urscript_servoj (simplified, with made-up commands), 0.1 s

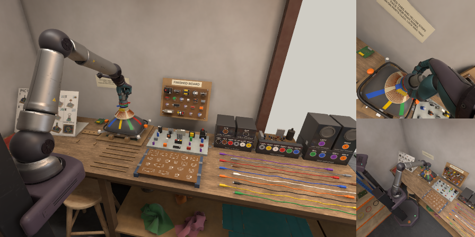R joints -2 36 -7 81 17 28 -19, 687 1 253, -1 0 -100, 100 7 -1, 42, tips 15 17 124, 24 73 125, 6 74 125, -10 41 57, -22 41 52. Torso joints 682. Base. Camera -336 -544 708, 87 16 -46, 20 -98 3
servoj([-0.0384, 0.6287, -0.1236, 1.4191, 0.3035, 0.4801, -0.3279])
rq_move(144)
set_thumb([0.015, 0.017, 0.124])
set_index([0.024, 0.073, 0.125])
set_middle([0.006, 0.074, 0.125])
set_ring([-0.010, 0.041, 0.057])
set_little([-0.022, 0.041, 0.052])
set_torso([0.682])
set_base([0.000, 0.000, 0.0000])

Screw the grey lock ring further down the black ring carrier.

servoj([-0.4772, 0.7213, -0.6403, 1.4092, 0.1828, 0.5408, 0.4090])
rq_move(183)
set_thumb([0.017, 0.040, 0.119])
set_index([0.023, 0.061, 0.123])
set_middle([0.006, 0.063, 0.122])
set_ring([-0.010, 0.042, 0.057])
set_little([-0.022, 0.042, 0.051])
set_base([0.000, 0.000, -0.0002])
